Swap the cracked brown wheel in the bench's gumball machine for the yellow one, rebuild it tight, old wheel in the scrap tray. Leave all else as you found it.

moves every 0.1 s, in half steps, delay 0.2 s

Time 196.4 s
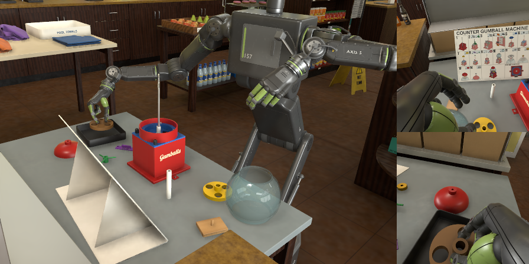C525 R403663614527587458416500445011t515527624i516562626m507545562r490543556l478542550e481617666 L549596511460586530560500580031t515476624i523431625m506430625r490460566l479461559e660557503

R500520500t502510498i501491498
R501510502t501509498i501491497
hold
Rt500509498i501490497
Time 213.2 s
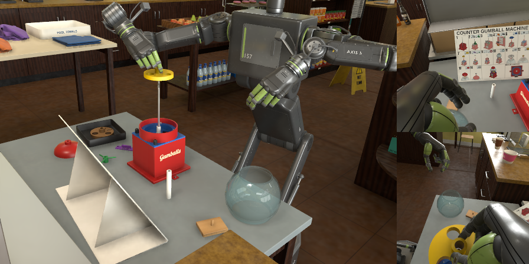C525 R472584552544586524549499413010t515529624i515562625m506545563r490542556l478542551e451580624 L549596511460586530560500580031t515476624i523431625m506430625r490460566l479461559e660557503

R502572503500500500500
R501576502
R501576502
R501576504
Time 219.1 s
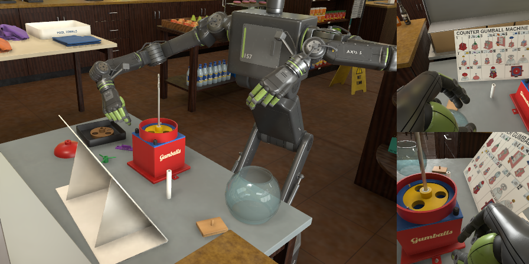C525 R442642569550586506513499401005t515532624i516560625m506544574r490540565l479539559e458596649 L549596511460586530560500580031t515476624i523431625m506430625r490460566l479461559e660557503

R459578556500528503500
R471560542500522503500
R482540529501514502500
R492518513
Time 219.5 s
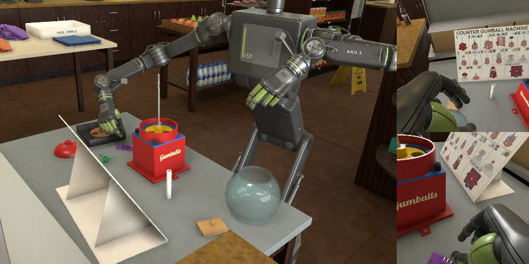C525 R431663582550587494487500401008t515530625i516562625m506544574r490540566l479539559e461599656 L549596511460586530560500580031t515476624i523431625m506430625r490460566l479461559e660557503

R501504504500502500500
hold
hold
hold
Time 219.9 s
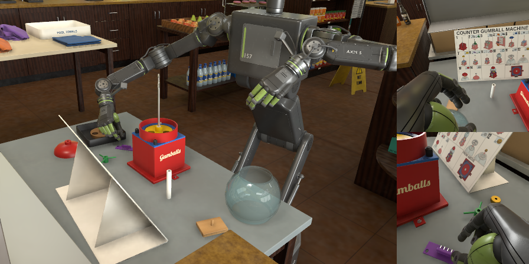C525 R430667585549586491483500401008t515530625i516562625m506544574r490540566l479539559e463601657 L549596511460586530560500580031t515476624i523431625m506430625r490460566l479461559e660557503

hold
R502496499
hold
hold
R503496500
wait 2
R514520502
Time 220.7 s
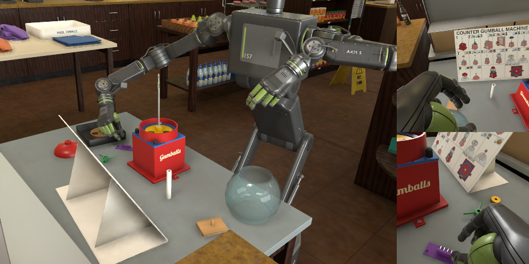C525 R430667584549587491483500401008t515530625i516562625m506544574r490540566l479539559e462601657 L549596511460586530560500580031t515476624i523431625m506430625r490460566l479461559e660557503

R525540504
R530544503500502500500
R524536499
R516522498
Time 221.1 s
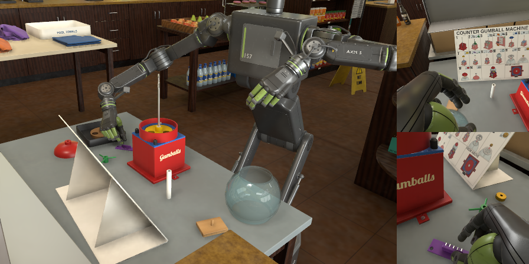C525 R432671585549586491483500401008t515530625i516562625m506544574r490540566l479539559e464603657 L549596511460586530560500580031t515476624i523431625m506430625r490460566l479461559e660557503

hold
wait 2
Rt500507500i500495500
hold
Rt500507500i500495500
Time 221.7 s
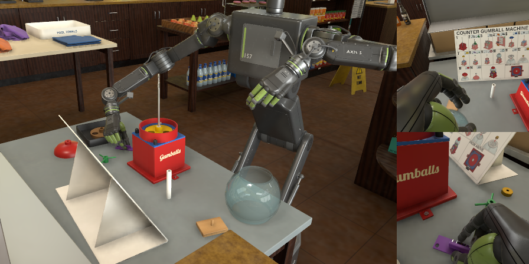C525 R435677584549587491482500402008t515530625i516562625m506544574r490540566l479539559e466606657 L549596511460586530560500580031t515476624i523431625m506430625r490460566l479461559e660557503

Rt501506499i501494500
Rt501506500i501495500
Rt500502499i500497499
Rt501506498i501495498m500500499r500500499l500500499
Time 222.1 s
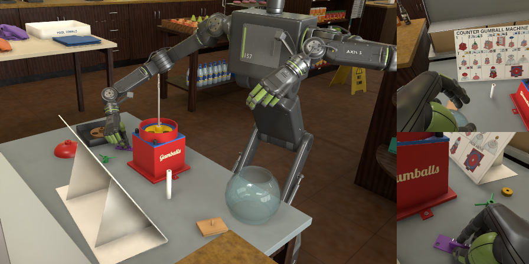C525 R435676584549587491482500402000t515538625i516557626m506544574r490540566l479539559e466606657 L549596511460586530560500580031t515476624i523431625m506430625r490460566l479461559e660557503

Rt501510496i502491496m500500497r500500497l501500497
hold
Ri501490497m500500497r500500497
Rm500500497r500500497l501500497
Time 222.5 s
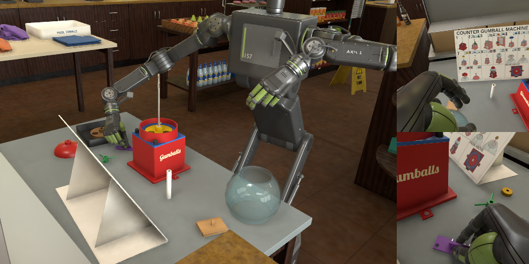C525 R435676584549587491482500402000t515539625i516556626m506544573r490540565l479539558e466606657 L549596511460586530560500580031t515476624i523431625m506430625r490460566l479461559e660557503

Rm500500497
Rm500500497r500500497
Rm500500497r500500497l500500498
hold
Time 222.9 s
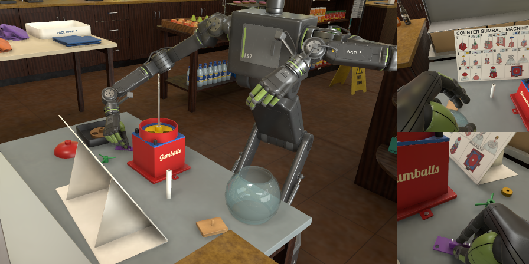C525 R435676584549587491482500402000t515539624i516555626m506544569r490540561l479539555e466606657 L549596511460586530560500580031t515476624i523431625m506430625r490460566l479461559e660557503

R503496500m500500497r500501498l500501498
R503494500
R501490502m500500497r500501498l500501499
R501486502
R503476500
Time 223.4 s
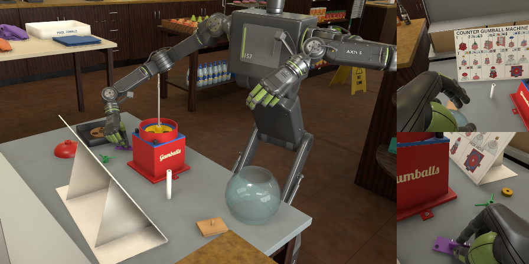C525 R435676584549587491482500402000t515539624i516555626m506544565r490541558l479540552e466605657 L549596511460586530560500580031t515476624i523431625m506430625r490460566l479461559e660557503

R503462500m500501499r499501499l500501499
R509440496500502500500
R521418492500504500500e489448546
R533400488500508500500r500502499l500501500e487430552
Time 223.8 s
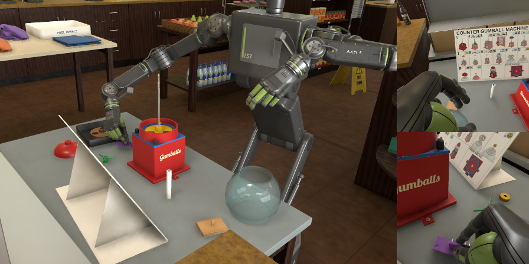C525 R435671584549587491482500402000t515539624i516555626m506544563r490541557l479541551e465603660 L549596511460586530560500580031t515476624i523431625m506430625r490460566l479461559e660557503

R541390484499510498500e488420551
R541386482499510498500
R541386482499510498500
R544386482499510498500
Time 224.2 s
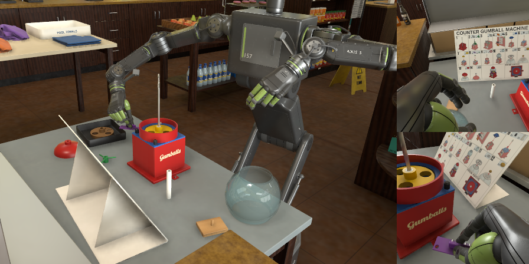C525 R442648581548587488476500403000t515539624i516555626m506545563r490543556l478542551e462589671 L549596511460586530560500580031t515476624i523431625m506430625r490460566l479461559e660557503

R546386481499510498500
R550406477499510498500
R560442473499508498500
R568474471499512498500
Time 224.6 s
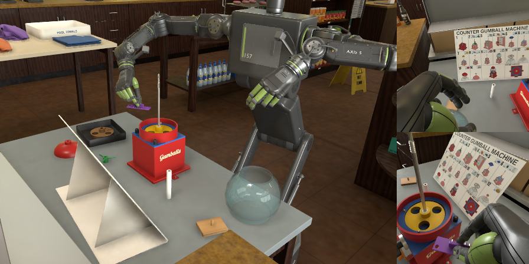C525 R451624577547587485468500405000t515539624i516555626m506545563r490543556l478542551e461569677 L549596511460586530560500580031t515476624i523431625m506430625r490460566l479461559e660557503

R574490469499522498500
R577498470499528498500
R574500472499532498500
R568500474499534498500
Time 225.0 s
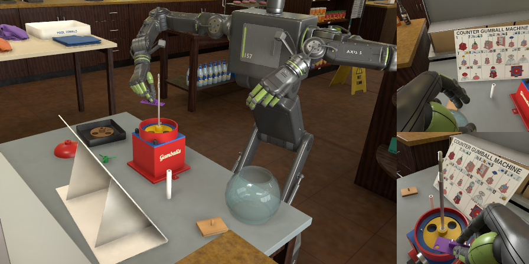C525 R466619570544587479457500410000t515539624i516555626m506545563r490543556l478542551e461563678 L549596511460586530560500580031t515476624i523431625m506430625r490460566l479461559e660557503

R561500474500538500500
R546508471500536500500e501600464
R522526469498528501500
R503542470498516501500
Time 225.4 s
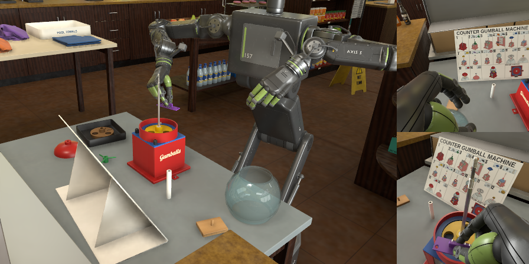C525 R479619564537587467434500425000t515539624i516555626m506545563r490543556l478542551e461575675 L549596511460586530560500580031t515476624i523431625m506430625r490460566l479461559e660557503

R488550477
R484540485500502500500
R491518494
hold
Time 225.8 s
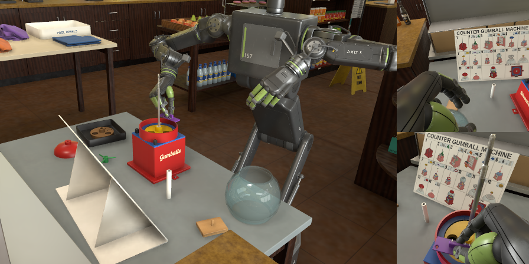C525 R479627558534587463427500432000t515539624i516555626m506545563r490543556l478542551e463592668 L549596511460586530560500580031t515476624i523431625m506430625r490460566l479461559e660557503

R501498502
hold
R500504500500506503500
R497516502496516505500
R497520502494518505500
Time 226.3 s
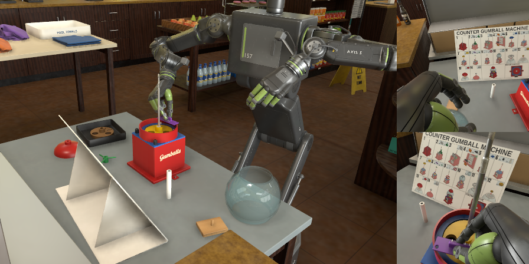C525 R478630557534587463426500432000t515539624i516555626m506545563r490543556l478542551e463594668 L549596511460586530560500580031t515476624i523431625m506430625r490460566l479461559e660557503

R500514503495512504500
R501508502
R500506500
R498508501
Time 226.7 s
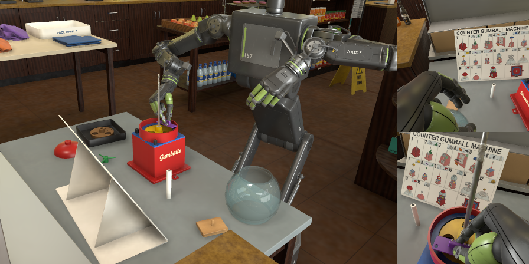C525 R477634557527586457419495441000t515539624i516555626m506545563r490543556l478542551e467599668 L549596511460586530560500580031t515476624i523431625m506430625r490460566l479461559e660557503

R500512500
R500516500
R501520502
R501522502t500506498i502489496
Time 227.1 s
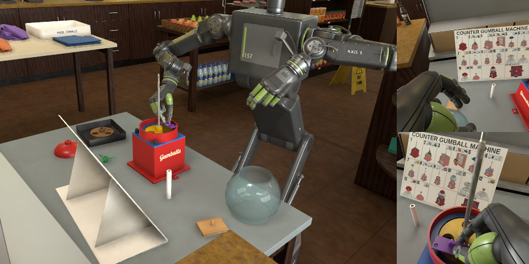C525 R477634557526586456419495441000t516540624i516556626m506545563r490543556l478542551e467599668 L550596511460586530560500580031t515476624i523431625m506430625r490460566l479461559e660557503

Rt498504499
hold
Rt498503499i502489496
Rt499507498i502490496r500500501
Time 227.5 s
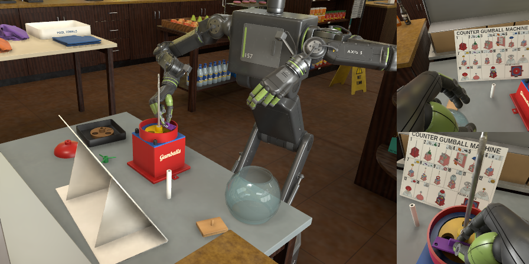C525 R477636558526586457419495441000t517541624i516557626m506545563r490543556l478542551e467600669 L550596511460586530560500580031t515476624i523431625m506430625r490460566l479461559e660557503

R501502502t499508498
R501494502
R500492500
R499494498
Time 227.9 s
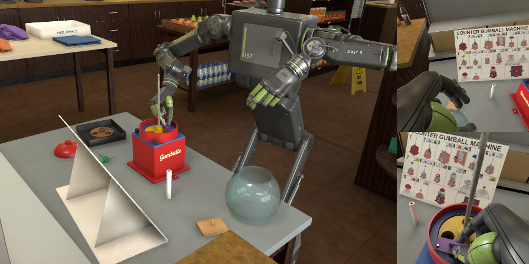C525 R477636557526586457419495441000t516539624i517555626m506545563r490543556l478542551e468600669 L550596511460586530560500580031t515476624i523431625m506430625r490460566l479461559e660557503

R499498498
R502500499
R503500500
R504500502
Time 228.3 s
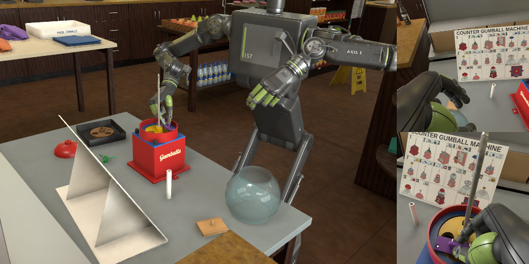C525 R477636557526586457419495441000t515539625i517555625m506545563r490543556l478542551e467600668 L549596511460586530560500580031t515476624i523431625m506430625r490460566l479461559e660557503

R502500503
hold
R501498504
R498498504
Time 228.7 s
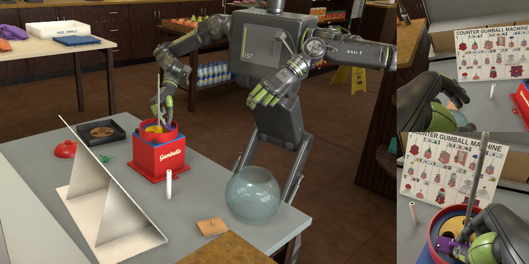C525 R477636557526586457419495441000t515539625i517555625m506545563r490543556l478542551e468600668 L549596511460586530560500580031t515476624i523431625m506430625r490460566l479461559e660557503

R498500501
R497500500t502509497i501490497r500500499
R499500498
hold
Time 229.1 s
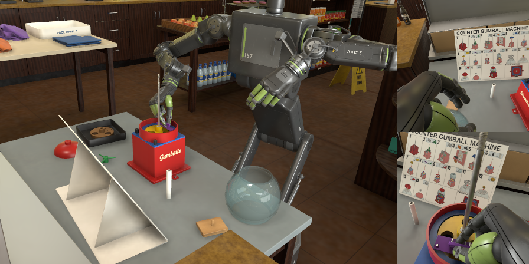C525 R477636558526586457419495441000t515539625i517555625m506545563r490543556l478542551e467600669 L549596511460586530560500580031t515476624i523431625m506430625r490460566l479461559e660557503

R502500499
R503500500
R503502500
R502502503
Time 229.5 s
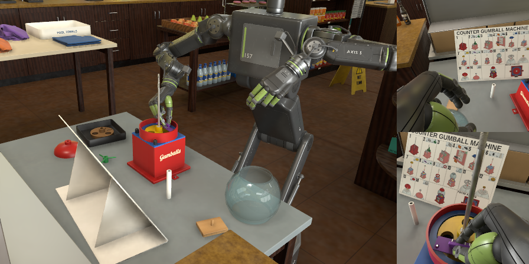C525 R477637557526586457419495441000t515539625i517555626m506545563r490543556l478542551e468600668 L549596511460586530560500580031t515476624i523431625m506430625r490460566l479461559e660557503

hold
hold
R504498502t500507498i501492497
R505498504t500503499i500497499
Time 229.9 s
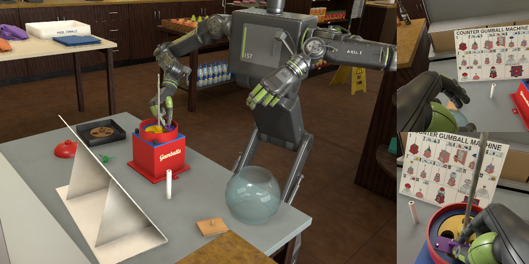C525 R477637557526586457419495441000t516539625i517555626m506545563r490543556l478542551e468601669 L549596511460586530560500580031t515476624i523431625m506430625r490460566l479461559e660557503

Rt500499500i500501500
Rt500497500i500502500
Rt501494500i500504500
Rt500492500i499506499m500501503r500499502l500500502
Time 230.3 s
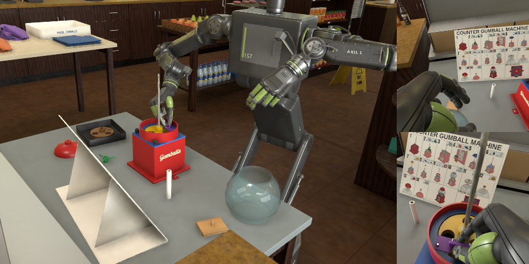C525 R477637558526586457419495441000t515539625i516557626m506545563r490543556l478542551e468601669 L549596511460586530560500580031t515476624i523431625m506430625r490460566l479461559e660557503

Rt500494500i499506499m500498507r500498506l501498505
Rt499497500i499503500m500499505r500499505l501497505
R500494503t499495500i499504500m500499507r500499503l501498505
R492474513t500490500i500509500m500500505r500498503l500500503
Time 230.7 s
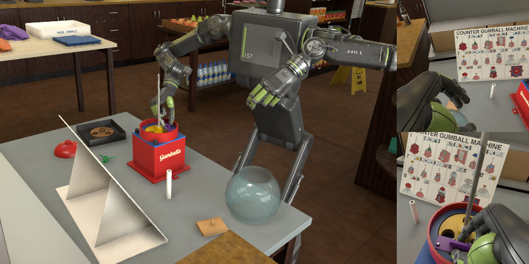C525 R477637558526586457419495441007t515532625i516562625m506545566r490542558l478541553e468601669 L549596511460586530560500580031t515476624i523431625m506430625r490460566l479461559e660557503

R485450524m500500505r500498504l500500502
R480436533i500506500r500499503l500500502
R474434535502500499500r500500502
R452456529500496497500t500499500
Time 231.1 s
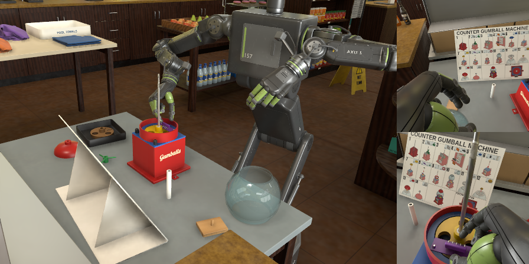C525 R476632560526586457419495441019t515523625i515571625m506544573r490540563l478540558e466595671 L549596511460586530560500580031t515476624i523431625m506430625r490460566l479461559e660557503

R428484517499494496500r500501501
R411518504498494497500
R402546493496492495500
R406564491496492495500
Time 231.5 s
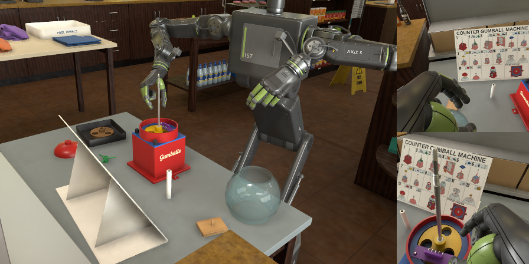C525 R468623566528586458420496440022t515521625i515573625m506544574r490540565l478539559e461572677 L549596511460586530560500580031t515476624i523431625m506430625r490460566l479461559e660557503

R410572490496492498500
R414578492496492498500
R417580492498492497500
R417582492499492498500
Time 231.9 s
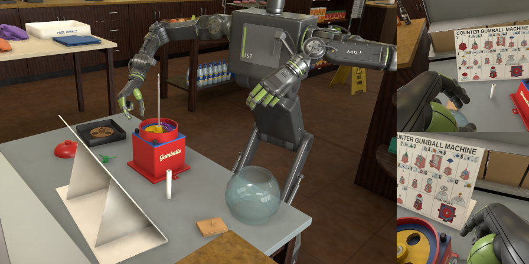C525 R445636564535584458425498434022t515521625i515573625m506544574r490540566l478539559e461579675 L549596511460586530560500580031t515476624i523431625m506430625r490460566l479461559e660557503

R418582494499492498500
R421580494499492498500
R426574495499494498500
R443556498500494500500
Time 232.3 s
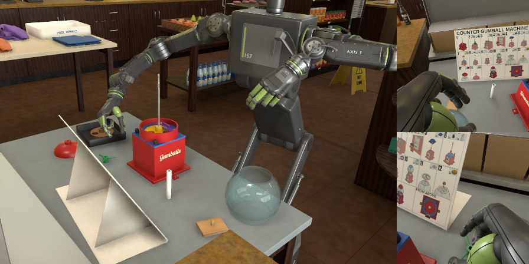C525 R430652562540582459429499429022t515521625i515573625m506544574r490540566l478539559e462596663 L549596511460586530560500580031t515476624i523431625m506430625r490460566l479461559e660557503

R462536499
R481518502501500502500
hold
hold
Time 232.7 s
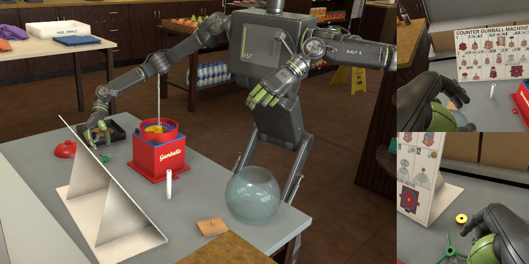C525 R416667560545580460434500425022t515521625i515573625m506544574r490540566l478539559e463607647 L549596511460586530560500580031t515476624i523431625m506430625r490460566l479461559e660557503

hold
hold
hold
hold
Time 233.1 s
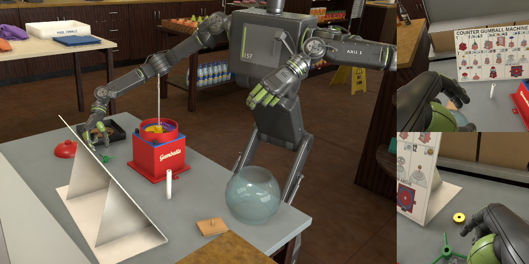C525 R415668561545580460433500426022t515521625i515573625m506544574r490540566l478539559e464607646 L549596511460586530560500580031t515476624i523431625m506430625r490460566l479461559e660557503

R501498502
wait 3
R512518493
R524540485
R527544482
R522536483
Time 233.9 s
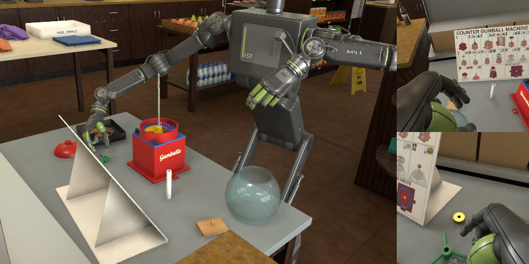C525 R415668561544580460433500426022t515521625i515573625m506544574r490540566l478539559e464608645 L549596511460586530560500580031t515476624i523431625m506430625r490460566l479461559e660557503

R513520490
R506504498
hold
hold
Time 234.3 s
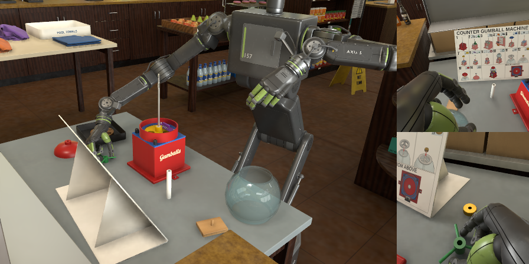C525 R421678557545580460433500426022t515521625i515573625m506544574r490540566l478539559e467612641 L549596511460586530560500580031t515476624i523431625m506430625r490460566l479461559e660557503

Rt500507500i500494500
Rt500513500i500488500
Ri500488500
Rt500503499i500497499
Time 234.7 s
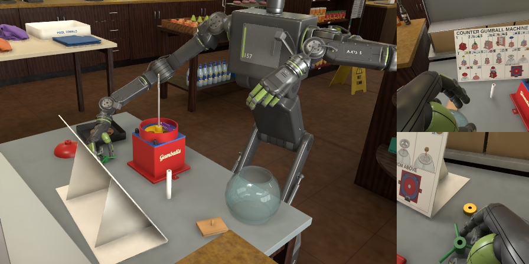C525 R421677557545580460433500426018t515524625i515570626m506544574r490540566l478539559e467612641 L549596511460586530560500580031t515476624i523431625m506430625r490460566l479461559e660557503

Rt500506498i501493498m500500499r500500499l501500499
Rt501511496i502489496m500500497r500500497l501500497
Rt501513496i502488496
Rm500500497r500500497
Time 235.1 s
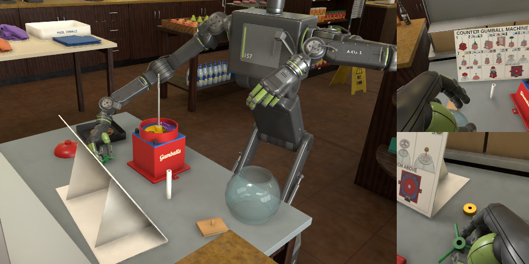C525 R421677557545580460433500426007t515531624i515562625m506544574r490540565l479539559e467612641 L549596511460586530560500580031t515476624i523431625m506430625r490460566l479461559e660557503

Rm500500497r500500497l500500498
Ri501490497m500500497l500500498
Rm500500497r500500497l500500498
Rt501511497m500500497r500500497l500501498
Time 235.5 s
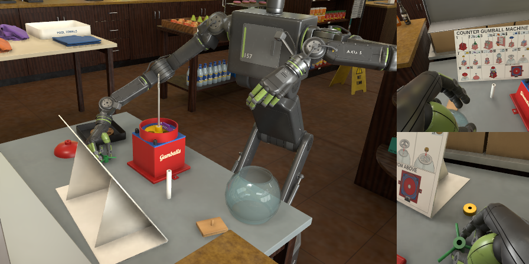C525 R421677557545580460433500426006t515532624i516562625m507544570r490540561l479540556e467612641 L549596511460586530560500580031t515476624i523431625m506430625r490460566l479461559e660557503

R500496500
R500492500i502489497m500500497r500501498l500501498
R501488502
R502484503m500500497r499501498l500501498
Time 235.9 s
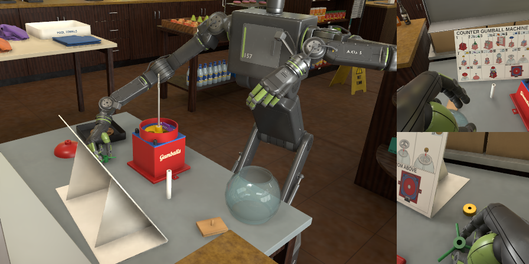C525 R421677557545580460433500426006t515532624i515562625m507544566r491540558l479541553e467612641 L549596511460586530560500580031t515476624i523431625m506430625r490460566l479461559e660557503

R503472500
R506454501
R516430501m500501499r500502499e482466549
R527410500499502498500e478450561
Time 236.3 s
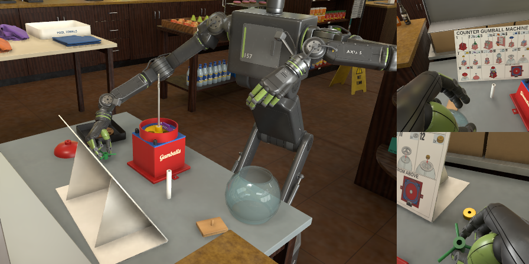C525 R421674557545580460433500426006t515532624i516562625m507544563r490541557l478541551e466610644 L549596511460586530560500580031t515476624i523431625m506430625r490460566l479461559e660557503

R539396498
R544390499499502498500
R547388500499502498500
R546386498499502498500
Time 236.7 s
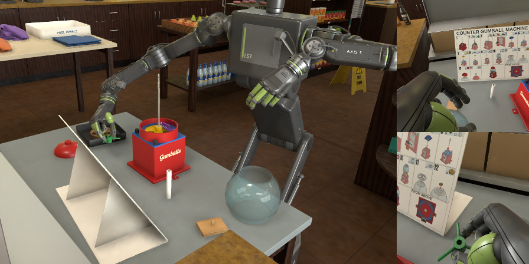C525 R426653557544580459432500427006t515532624i516562625m507545563r490543556l478542551e462600656 L549596511460586530560500580031t515476624i523431625m506430625r490460566l479461559e660557503

R544386499499502498500
R544388499499504498500
R543386498
R543386498500502497500
